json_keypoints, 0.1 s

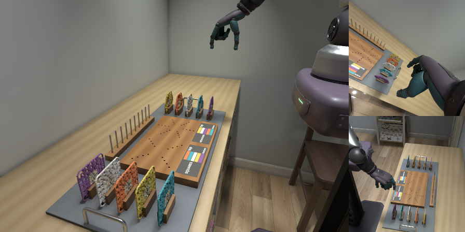R 384 -296 321, 0 0 -100, 100 0 0, 53, tips 15 0 125, 15 93 125, 6 43 74, -10 40 66, -22 39 59. Base. Camera 277 588 421, 30 -85 -43, -94 -34 0
{"arm": {"points": [384.1, -295.9, 441.2, 347.6, -295.7, 321.2, 420.8, -295.8, 321.2], "thumb": [15.1, -0.1, 124.6], "index": [15.3, 92.9, 125.3], "middle": [5.8, 43.2, 74.4], "ring": [-9.8, 39.9, 66.3], "little": [-21.7, 38.9, 59.3]}, "base": [0.0, 0.0, 0.000]}

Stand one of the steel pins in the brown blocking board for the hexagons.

{"arm": {"points": [411.1, -278.3, 420.8, 383.4, -278.0, 300.6, 440.5, -278.0, 301.0], "thumb": [15.2, 10.9, 113.7], "index": [15.3, 79.9, 110.3], "middle": [5.8, 43.2, 74.3], "ring": [-9.8, 39.9, 66.1], "little": [-21.5, 38.9, 59.2]}, "base": [-0.2, 0.1, 0.000]}
